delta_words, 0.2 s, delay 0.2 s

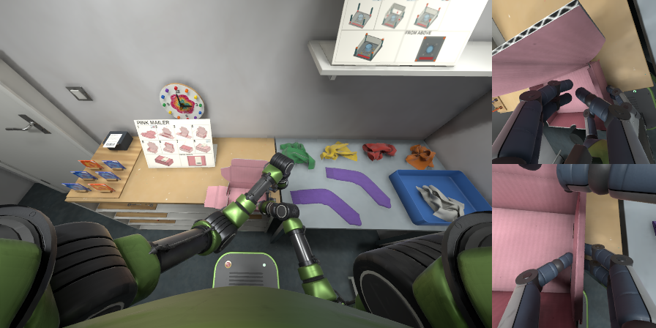R 107 865 325, 3 84 55, 99 -9 8, 4, tips 0 -8 141, 12 16 147, -12 11 144. L 98 777 379, -43 87 23, 71 48 -51, 4, tips 0 11 145, 12 -10 147, -12 -10 146. Base. Camera 1686, 0 83 55, 100 0 0

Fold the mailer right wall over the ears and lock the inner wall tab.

R down 3 tipaway 0 close 4t500514492i500493498m500484493 L right 6 down 11 near 1 tipaway 0t500500500i500500500m500499500
